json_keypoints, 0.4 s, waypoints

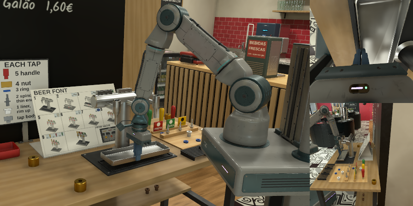R 393 -254 39, 2 -3 -100, 50 -87 3, 3. Base. Camera 531 971 581, -15 -96 -24, -99 14 6
{"arm": {"points": [390.7, -251.1, 159.2, 387.0, -244.5, 38.9, 398.3, -264.2, 39.6]}, "base": [0.0, 0.0, 0.000]}

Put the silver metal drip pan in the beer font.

{"arm": {"points": [392.9, -249.2, 151.0, 388.8, -244.5, 30.7, 398.8, -261.8, 31.3]}}
